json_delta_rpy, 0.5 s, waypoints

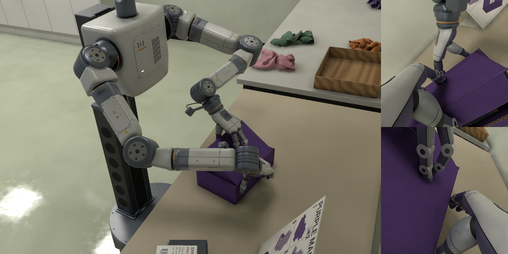R 594 -99 50, -17 2 -98, 17 98 -1, 96, tips 14 -13 123, 21 106 124, 5 106 125, -13 107 122, -28 103 103. L 483 -49 125, 9 -1 -100, -99 12 -9, 81, tips 15 1 125, 23 -94 128, 7 -95 126, -10 -41 61, -22 -40 55. Base. Camera 984 -989 964, -47 67 -57, 84 54 -7

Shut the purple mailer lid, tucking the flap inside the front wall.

{"right": {"position": {"x": 0.2, "y": 0.2, "z": -0.6}, "rotation": {"roll": 0.0, "pitch": 0.1, "yaw": 0.0}, "thumb": {"thumb_x": 2.0, "thumb_y": 0.9, "thumb_z": 0.0}, "index": {"index_x": 0.3, "index_y": 0.7, "index_z": 0.3}, "middle": {"middle_x": -0.1, "middle_y": -0.7, "middle_z": 0.3}, "ring": {"ring_x": 0.1, "ring_y": -0.2, "ring_z": -0.2}, "little": {"little_x": -0.4, "little_y": 0.6, "little_z": -0.3}}, "left": {"position": {"x": 0.4, "y": -0.1, "z": -4.6}, "rotation": {"roll": -0.1, "pitch": -0.7, "yaw": 0.0}, "grip": 0.69, "thumb": {"thumb_x": 0.3, "thumb_y": -5.1, "thumb_z": 0.7}, "index": {"index_x": 0.2, "index_y": -2.4, "index_z": -1.1}, "middle": {"middle_x": 0.0, "middle_y": 0.2, "middle_z": 0.0}, "ring": {"ring_x": -0.2, "ring_y": -0.1, "ring_z": 0.0}, "little": {"little_x": 0.3, "little_y": 0.1, "little_z": 0.1}}, "base": {"forward": 0.1, "left": 0.2, "turn_left": 0.0}}
